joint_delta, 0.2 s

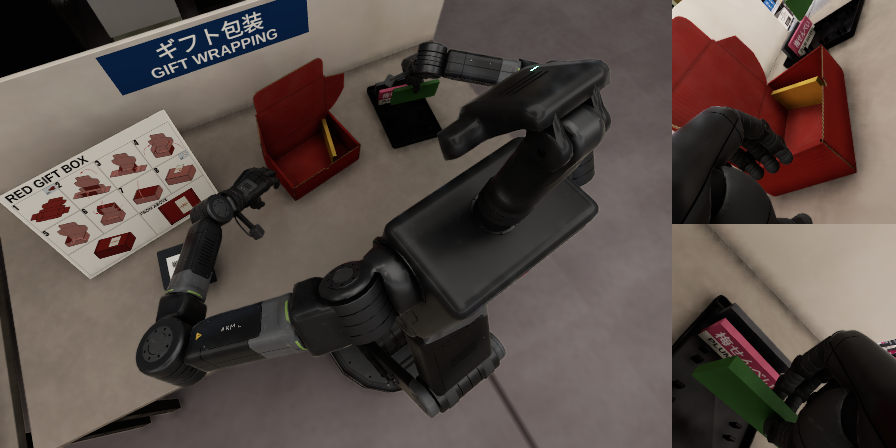R joints 48 56 -57 108 31 -89 56, 470 -348 939, -13 -25 -96, 95 -29 -5, 8, tips 15 35 124, 21 58 125, 4 58 125, -12 57 122, -27 54 109. L joints 44 63 -66 103 108 -33 -58, 428 192 905, 18 -24 -95, -33 90 -29, 45, tips 15 -17 124, 21 -77 125, 4 -77 125, -13 -78 122, -27 -79 109. Torso joints 369. Base. Camera -60 317 1818, 31 -23 -92, -57 -82 1

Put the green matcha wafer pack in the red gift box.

R503492495510500509478492t501509497i499496499m500497499r500500500l500499500 L500500500500500500500501t500500500i500499500m500500500r500500500l500500500 B500500500
